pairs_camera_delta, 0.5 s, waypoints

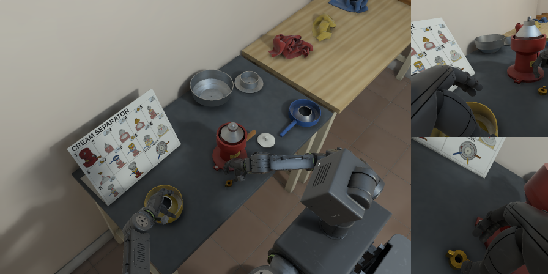R 105 161 1474, -17 69 71, -60 -64 48, 35, tips 13 16 104, 20 63 105, 5 63 105, -8 34 56, -17 33 50. L -122 243 1289, 56 29 78, 17 88 -45, 72, tips 12 3 105, 20 -81 106, 6 -81 106, -9 -34 55, -18 -33 50. Base. Camera 2117, 0 -60 -80

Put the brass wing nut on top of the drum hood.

R: position x=-5 y=+31 z=+37 rotation rx=-0.5 ry=+0.3 rz=+0.4 thumb thumb_x=+0 thumb_y=+0 thumb_z=+0 index index_x=+0 index_y=+0 index_z=+0 middle middle_x=+0 middle_y=+0 middle_z=+0 ring ring_x=+0 ring_y=+0 ring_z=+0 little little_x=-1 little_y=+0 little_z=+0 | L: position x=+0 y=+0 z=+0 rotation rx=+0.0 ry=+0.0 rz=+0.0 grip=+1 thumb thumb_x=+0 thumb_y=+0 thumb_z=+0 index index_x=+0 index_y=+0 index_z=+0 middle middle_x=+0 middle_y=+0 middle_z=+0 ring ring_x=+0 ring_y=+0 ring_z=-1 little little_x=+0 little_y=+0 little_z=+0 | base forward=+0 left=+0 turn_left=+0.0
